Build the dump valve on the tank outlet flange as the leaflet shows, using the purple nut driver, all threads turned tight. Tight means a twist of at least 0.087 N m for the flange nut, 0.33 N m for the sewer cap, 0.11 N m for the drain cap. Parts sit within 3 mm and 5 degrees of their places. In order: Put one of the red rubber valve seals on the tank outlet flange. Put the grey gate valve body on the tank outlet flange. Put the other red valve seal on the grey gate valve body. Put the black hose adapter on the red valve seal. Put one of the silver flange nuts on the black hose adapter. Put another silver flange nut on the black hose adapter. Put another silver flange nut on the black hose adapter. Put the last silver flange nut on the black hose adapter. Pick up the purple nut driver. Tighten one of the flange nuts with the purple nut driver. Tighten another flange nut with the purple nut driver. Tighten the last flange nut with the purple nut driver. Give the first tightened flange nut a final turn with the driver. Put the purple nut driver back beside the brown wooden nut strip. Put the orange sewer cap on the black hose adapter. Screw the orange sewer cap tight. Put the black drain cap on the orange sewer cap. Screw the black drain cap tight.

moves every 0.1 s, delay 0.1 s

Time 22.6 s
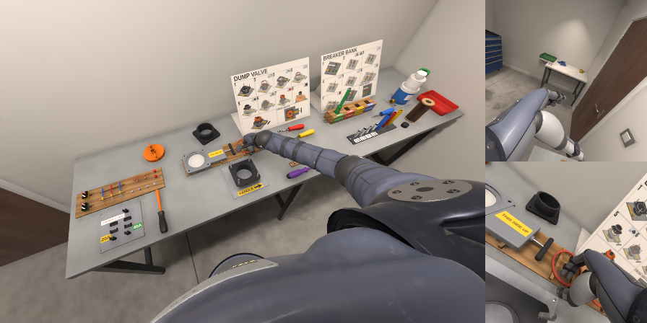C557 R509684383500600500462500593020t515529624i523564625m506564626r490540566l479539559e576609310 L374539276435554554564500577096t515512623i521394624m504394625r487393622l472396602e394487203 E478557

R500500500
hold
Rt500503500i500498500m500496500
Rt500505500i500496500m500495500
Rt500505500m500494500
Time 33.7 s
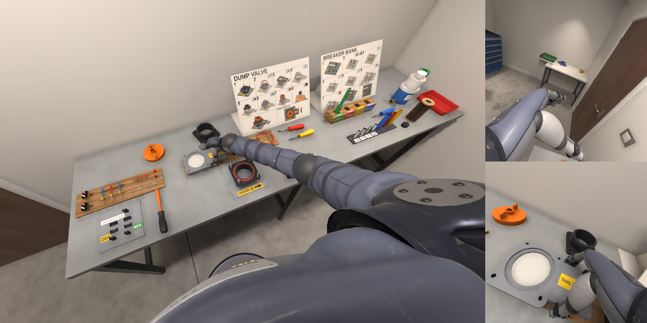C557 R464683376473596489462500593088t515494624i524603625m506593625r490540566l478539560e548612313 L374539276435554554564500577096t515512623i521394624m504394625r487393622l472396602e394487203 E478557

Rt501527501i499490502m500491500r500500497l501500497
Rt501535499i499487503m500486499r500500497
Rt501531499m500482498r500500497l501500497
Rt501531499i499490502m500481498r500500497l501500497
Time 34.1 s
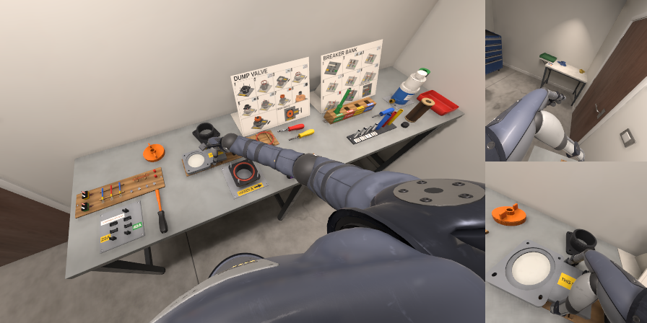C557 R464683376473596489462500593080t515500625i523596627m506593625r490540563l479539557e548612313 L374539276435554554564500577096t515512623i521394624m504394625r487393622l472396602e394487203 E478557

Rr500500497
Rr500500497l500500498
hold
Rr500501497l500501498
R500494500
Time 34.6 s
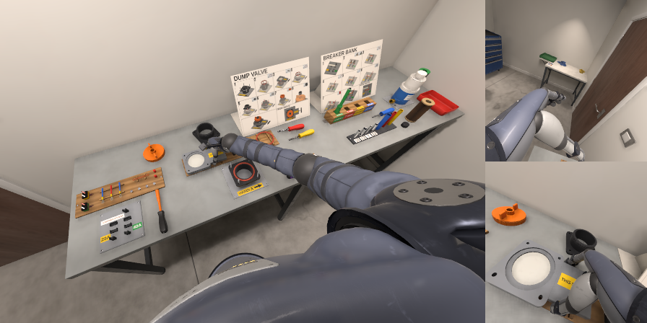C557 R464683376473596489462500593079t515500625i523596627m507593625r490540559l479539554e548612313 L374539276435554554564500577096t515512623i521394624m504394625r487393622l472396602e394487203 E478557

R500484500
R501474500i500491501r500501499l500501499
R502467499
R509464497e522491508
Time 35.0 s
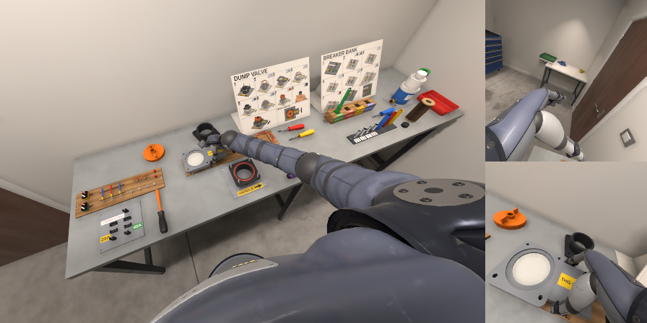C557 R464677376473596489462500593080t515500625i523596627m506593625r490541557l479540552e551611314 L374539276435554554564500577096t515512623i521394624m504394625r487393622l472396602e394487202 E478557

R519462494m499483498r499501499l500501499
R532468490
R544480486
R552491484
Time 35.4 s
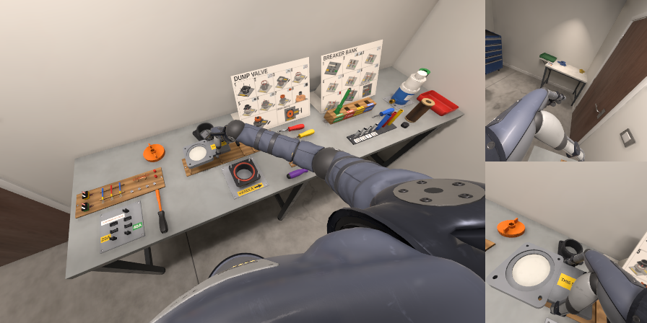C557 R470664374473596489462500593080t515499625i524596627m506592625r490542556l478542551e564608315 L374539276435554554564500577096t515512623i521394624m504394625r487393622l472396602e394487203 E478557

R554498483
R554501483
R554502483499499500500
R553501483
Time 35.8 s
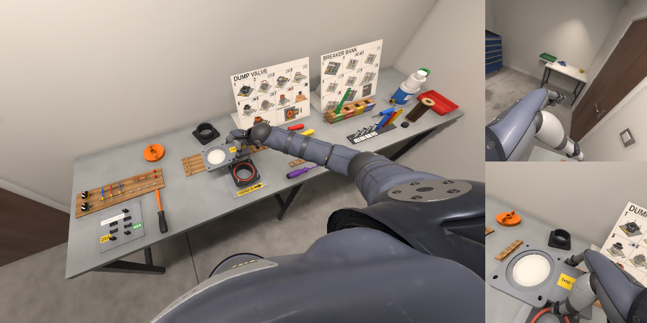C557 R493661366473596489462500593080t514499625i524596627m505592625r490542556l478542551e586605309 L374539276435554554564500577096t515512623i521394624m504394625r487393622l472396602e394487203 E478557

R552501483e545474484
R545501485e537474487
R533501489
R519500494
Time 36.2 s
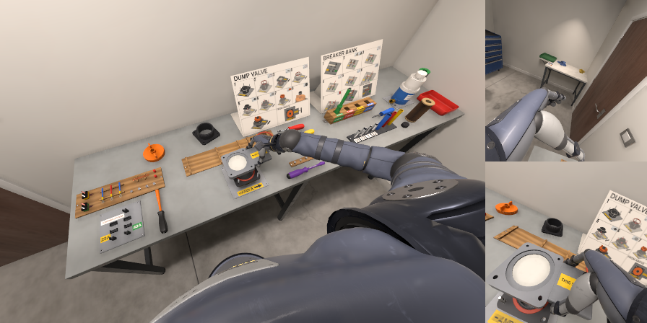C557 R515661359473596489462500592080t514499625i524596627m505592625r490542556l478542551e604595302 L374539276435554554564500577096t515512623i521394624m504394625r487393622l472396602e394487203 E478557

R508499498
R501499500
hold
hold
